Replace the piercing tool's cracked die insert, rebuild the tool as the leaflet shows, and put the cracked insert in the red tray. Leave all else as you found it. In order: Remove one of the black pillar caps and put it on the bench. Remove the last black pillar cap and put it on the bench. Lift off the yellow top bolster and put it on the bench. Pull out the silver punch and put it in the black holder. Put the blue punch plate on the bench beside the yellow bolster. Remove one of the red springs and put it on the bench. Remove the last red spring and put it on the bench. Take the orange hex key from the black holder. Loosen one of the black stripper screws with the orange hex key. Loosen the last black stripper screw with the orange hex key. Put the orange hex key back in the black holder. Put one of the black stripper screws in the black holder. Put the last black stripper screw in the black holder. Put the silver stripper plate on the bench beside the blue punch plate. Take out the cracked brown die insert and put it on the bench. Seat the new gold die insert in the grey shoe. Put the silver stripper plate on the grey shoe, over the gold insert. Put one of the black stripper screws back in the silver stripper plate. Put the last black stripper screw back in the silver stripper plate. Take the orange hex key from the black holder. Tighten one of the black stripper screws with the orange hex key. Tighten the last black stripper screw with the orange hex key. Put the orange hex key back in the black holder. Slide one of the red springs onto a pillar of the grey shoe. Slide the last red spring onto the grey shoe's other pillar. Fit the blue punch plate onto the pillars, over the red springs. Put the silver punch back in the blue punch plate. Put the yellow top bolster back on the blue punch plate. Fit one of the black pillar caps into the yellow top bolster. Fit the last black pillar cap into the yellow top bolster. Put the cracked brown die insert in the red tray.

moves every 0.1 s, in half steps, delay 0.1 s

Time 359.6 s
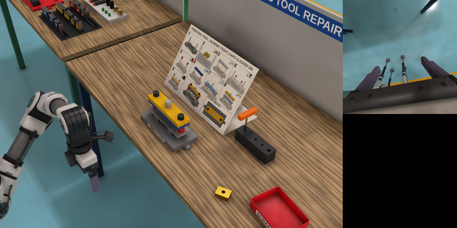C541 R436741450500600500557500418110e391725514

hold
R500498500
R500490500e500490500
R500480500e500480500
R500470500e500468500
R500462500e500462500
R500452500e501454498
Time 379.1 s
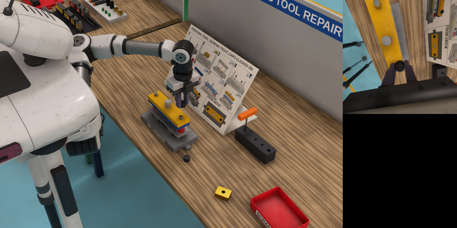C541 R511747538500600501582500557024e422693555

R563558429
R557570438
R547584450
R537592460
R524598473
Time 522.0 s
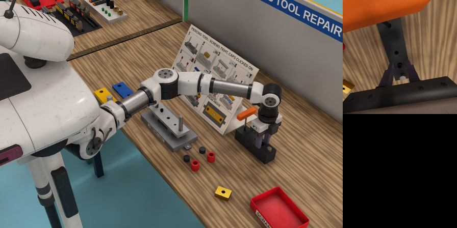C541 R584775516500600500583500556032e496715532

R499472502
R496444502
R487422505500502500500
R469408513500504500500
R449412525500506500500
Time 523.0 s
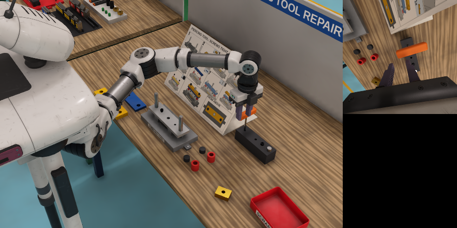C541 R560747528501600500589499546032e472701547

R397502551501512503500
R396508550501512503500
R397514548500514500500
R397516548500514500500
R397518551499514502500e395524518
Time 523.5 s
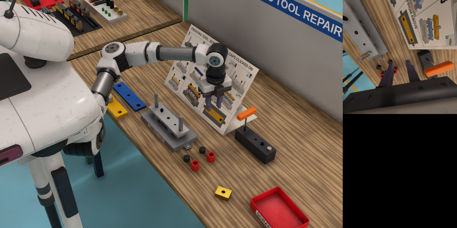C541 R533749540501600500593499536032e445703556

R397518551501514503500
R398518549499514502500
R398516549499514502500
R399520547499514502500
R399526547502512501500
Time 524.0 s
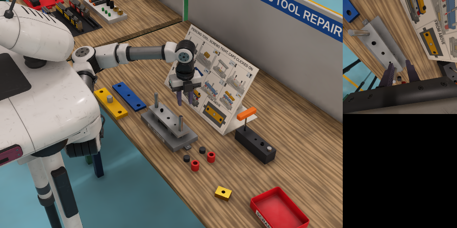C541 R507753552501600500597499524032e419708556

R406536545502512501500
R421552538500510500500
R443562526499508502500
R468558515
R488546506
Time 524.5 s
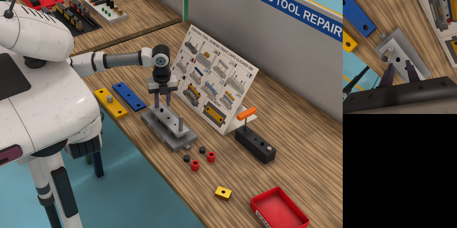C541 R490766560501600500599499516032e401716552

R499532502
R500520500
R500510500
hold
hold
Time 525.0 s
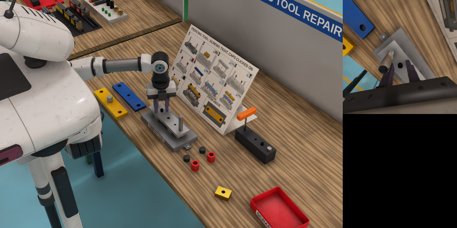C541 R490771560500600500599500516032e400718552

hold
hold
R500500500500500500468
hold
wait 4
R500496500
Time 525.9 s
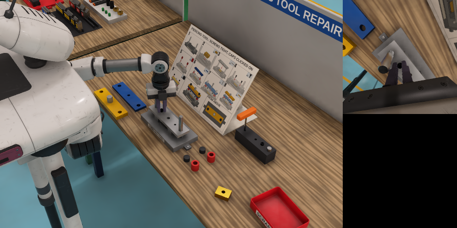C541 R490771560500600500599500516012e401718552

R503484499
R503466499
R503446499
R505426493
R512412479500498500500e514432500
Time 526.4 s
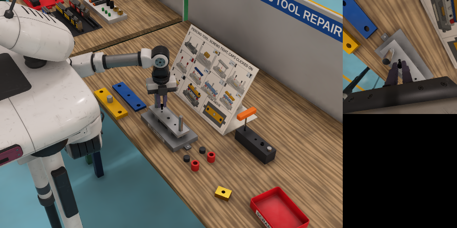C541 R490763560500600500599500516012e401715552

R523410460500496500500e524420500
R539424437500492500500e537432503
R554446418500490500500
R566472412500488500500
R573492412498486499500
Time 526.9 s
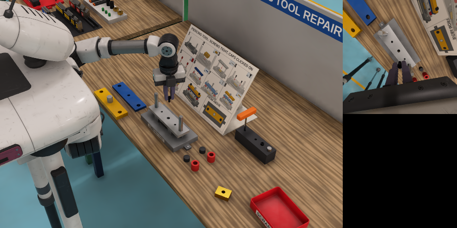C541 R499744546500600501598500522012e409699553

R579506416498486499500
R585516425498486499500
R591524434500486500500
R596532442500486500500
R599536451501486498500
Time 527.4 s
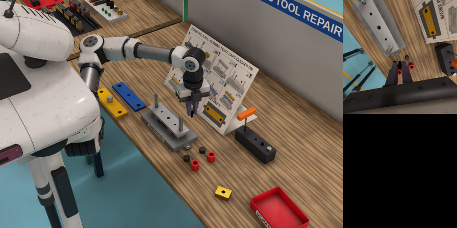C541 R523748526499600500594500535012e439695555

R602538461499486497500
R605538470499486497500
R608538480498486499500
R611536491498486499500
R611536501501488498500
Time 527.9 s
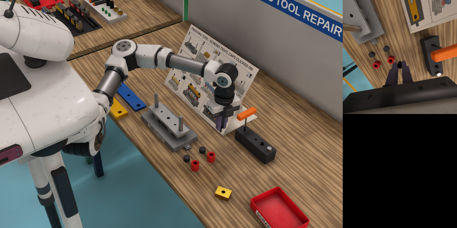C541 R547757519499600499589501546012e461697551

R610534510501488498500
R606534515501488498500
R597530521499490497500
R580524521499492497500
R555516516501494498500
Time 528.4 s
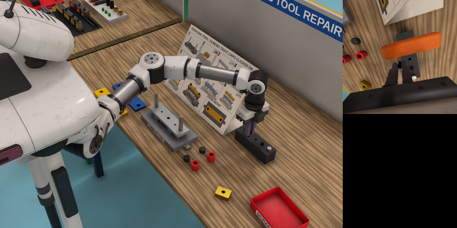C541 R575766522500600499583501555012e487705539

R531508512
R513504509
R504502505
hold
hold
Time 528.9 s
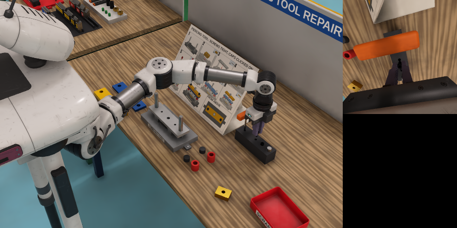C541 R579767523500600500583500556012e491706536

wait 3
R499506502
R499512502
R499518502
R499520502
R499518502
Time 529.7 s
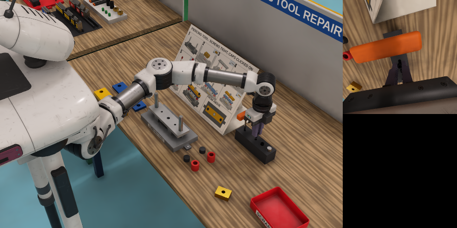C541 R579770524500600500583500556012e490707536

R500514500
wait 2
R500500500
hold
R500502500
R500508500
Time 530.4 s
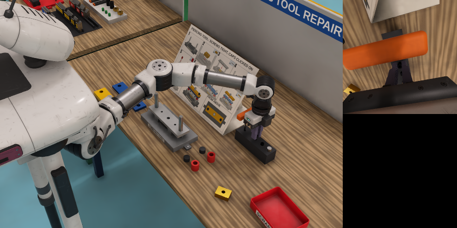C541 R579772524500600500583500556012e490708536

R500514500
R500516500
R500516500
hold
hold
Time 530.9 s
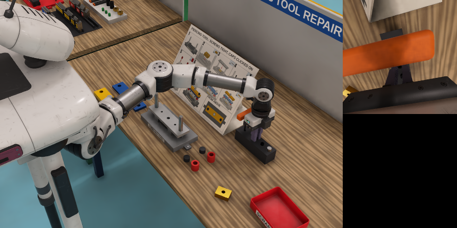C541 R579775524500600500583500556012e491710536

hold
hold
hold
R500500500
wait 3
R500500500500500500540
R500500500500500500540
R500500500500500500540
R500500500500500500540
R500500500500500500540
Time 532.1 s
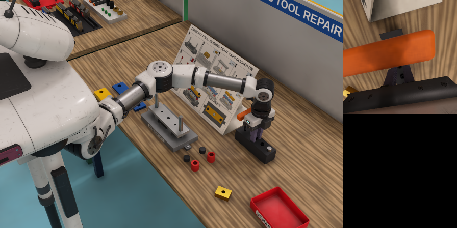C541 R579775524500600500583500556024e491710536

R500500500500500500540
R500500500500500500532
hold
hold
hold
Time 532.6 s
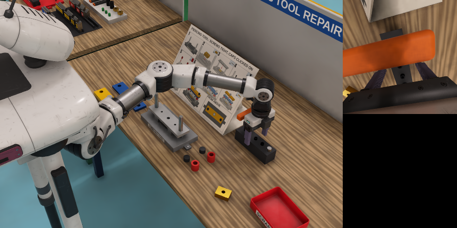C541 R579775524500600500583500556078e491710536

R500498500
R500488500
R498470499
R497442501
R491418503
R474402509
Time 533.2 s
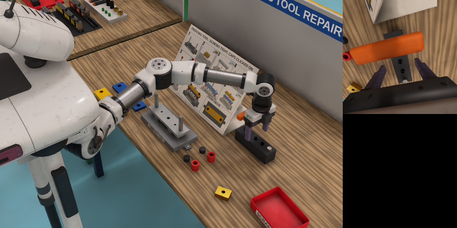C541 R578764524500600500583500556078e489704537

R454404514
R431416523
R415434529
R401456534
R395474537
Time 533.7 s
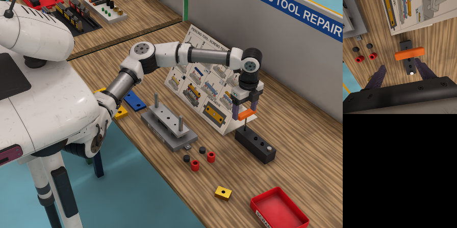C541 R563746529501600500583499556078e477695543

R389490538
R389500538
R389508538
R389514538
R391518539
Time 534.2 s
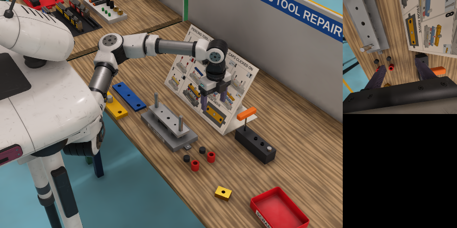C541 R533745539501600500583499556078e444692554

R392524537
R393534536
R399544535
R404554534
R416568530
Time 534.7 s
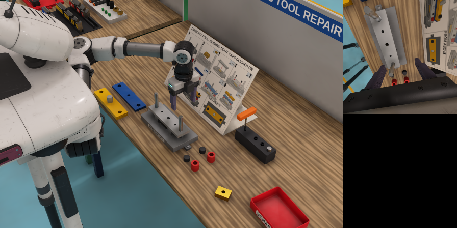C541 R506754548501600500583499556078e417698554

R435582523
R458584515
R481572506
R493554503502498501500
R500536500
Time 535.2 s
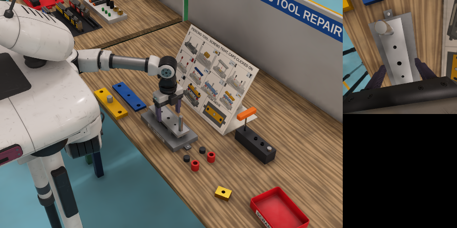C541 R497772551500600500583500556078e407707554

R500522500
hold
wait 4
R500500500500500500460
R500500500500500500460
R500500500500500500460
